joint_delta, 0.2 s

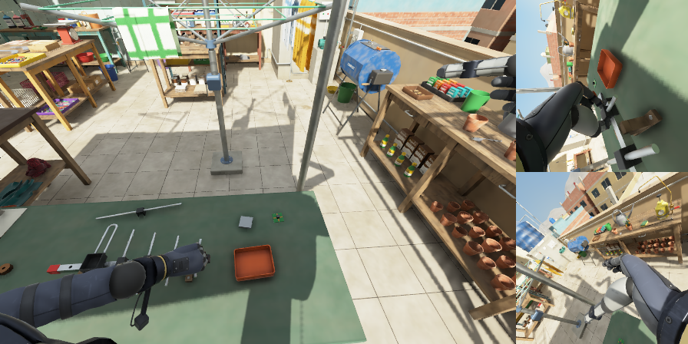R joints 127 63 -78 140 -116 97 -19, 460 -210 634, 81 49 -33, 48 -87 -11, 96, tips 15 -12 123, 21 106 124, 4 106 125, -13 107 122, -28 104 102. L joints -22 70 -28 128 2 -21 -8, 369 256 92, 61 18 -77, -27 96 1, 9, tips 15 -30 124, 16 -63 125, 6 -45 62, -11 -43 56, -22 -42 51. Torso joints 825. Base. Camera 131 16 721, 71 14 -69, 20 -98 0

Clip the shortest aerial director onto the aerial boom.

R499500499499498499499500 L505490491488497506494491t504468487i505531486m500500501r500500501l501501501
